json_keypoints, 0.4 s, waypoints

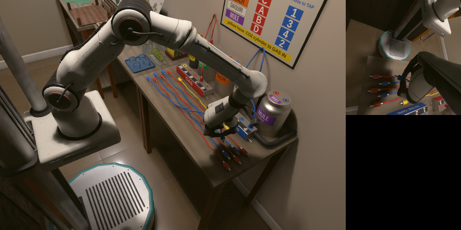R 558 -294 129, 33 -5 -94, -80 51 -31, 2, tips 23 49 154, 26 81 156, 9 64 89, -14 61 80, -31 60 72. Base. Camera 69 -696 866, 36 59 -72, 87 -50 2
{"arm": {"points": [517.8, -287.6, 241.6, 566.6, -299.2, 132.0, 549.3, -288.1, 125.3], "thumb": [23.5, 49.4, 153.6], "index": [25.8, 80.6, 156.2], "middle": [9.0, 64.0, 88.8], "ring": [-14.2, 60.7, 79.7], "little": [-31.1, 59.5, 72.2]}, "base": [0.0, 0.0, 0.000]}

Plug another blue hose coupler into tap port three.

{"arm": {"points": [526.6, -286.0, 251.8, 605.0, -284.1, 160.4, 593.9, -268.9, 153.5], "thumb": [26.0, 65.3, 146.4], "index": [28.8, 64.6, 147.2], "middle": [9.0, 64.0, 88.7], "ring": [-14.8, 60.6, 79.5], "little": [-30.4, 59.2, 72.5]}}
